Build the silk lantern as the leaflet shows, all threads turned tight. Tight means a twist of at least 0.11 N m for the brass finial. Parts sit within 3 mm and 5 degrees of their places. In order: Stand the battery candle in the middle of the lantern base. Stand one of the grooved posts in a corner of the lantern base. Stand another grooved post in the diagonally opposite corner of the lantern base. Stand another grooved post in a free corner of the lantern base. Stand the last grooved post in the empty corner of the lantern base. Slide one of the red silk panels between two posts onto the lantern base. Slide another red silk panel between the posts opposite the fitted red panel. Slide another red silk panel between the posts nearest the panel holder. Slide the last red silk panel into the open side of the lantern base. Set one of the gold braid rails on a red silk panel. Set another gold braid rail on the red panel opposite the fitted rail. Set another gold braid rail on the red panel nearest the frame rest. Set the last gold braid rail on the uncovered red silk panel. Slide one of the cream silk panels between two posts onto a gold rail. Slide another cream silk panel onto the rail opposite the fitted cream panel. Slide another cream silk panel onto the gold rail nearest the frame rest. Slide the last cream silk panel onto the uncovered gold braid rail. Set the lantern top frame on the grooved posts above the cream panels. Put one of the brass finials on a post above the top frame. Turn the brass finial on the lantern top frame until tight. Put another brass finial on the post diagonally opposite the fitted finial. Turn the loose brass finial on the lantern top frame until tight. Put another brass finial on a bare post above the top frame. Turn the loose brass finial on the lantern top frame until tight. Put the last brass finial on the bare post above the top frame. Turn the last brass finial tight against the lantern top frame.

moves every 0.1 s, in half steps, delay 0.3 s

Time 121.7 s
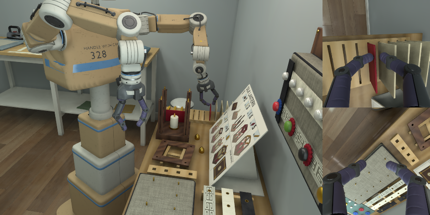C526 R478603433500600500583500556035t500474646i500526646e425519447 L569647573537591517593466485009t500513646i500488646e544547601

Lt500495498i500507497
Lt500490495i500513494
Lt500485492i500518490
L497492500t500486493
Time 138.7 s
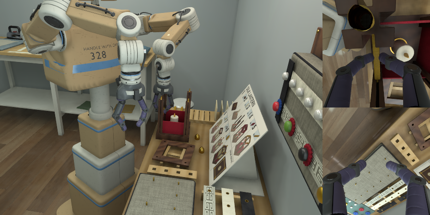C526 R477603433500600500583500556035t500474646i500526646e425519448 L503639530500600508599502487007t500513645i500489646e527538561

Li500497500
Li500497500
hold
hold
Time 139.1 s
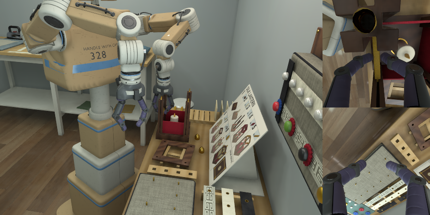C526 R477603433500600500583500556035t500474646i500526646e425519448 L503639530500600508599501487015t500517646i500485647e527538561

Li500499500
hold
Lt500501501
hold
L500480503
L500452503
L500416503
L499386504
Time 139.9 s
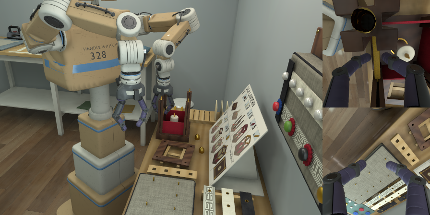C526 R477603433500600500583500556035t500474646i500526646e425519448 L503639530500600508599501487019t500518646i500483647e527537561

L501374514e492416540
L506374526502502501500e491414553
L515396547
L522426566
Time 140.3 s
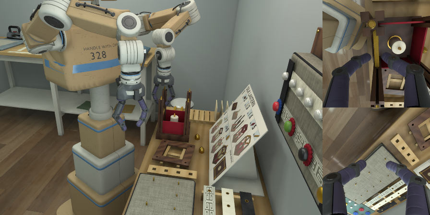C526 R477603433500600500583500556035t500474646i500526646e425519448 L503620530500600507599501487019t500518646i500483647e527522568

L532464588501500498500e515464587
L541502606e523484596
L541536612e534516592
L538560606502502501500e540544582
